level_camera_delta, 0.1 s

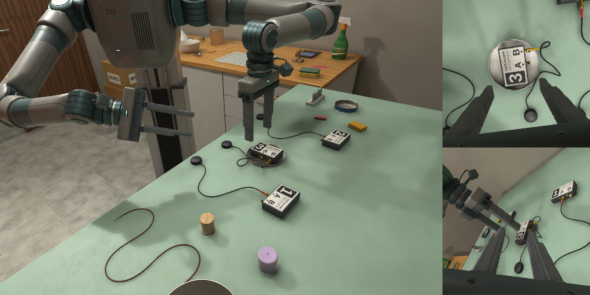R -105 333 634, 96 27 7, -19 81 -56, 40. L 86 402 706, 0 100 -1, -65 -1 -76, 83. Camera 486, -3 54 84, 100 6 0

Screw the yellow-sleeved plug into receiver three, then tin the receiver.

R500500500500500500500 L500472500500500500500
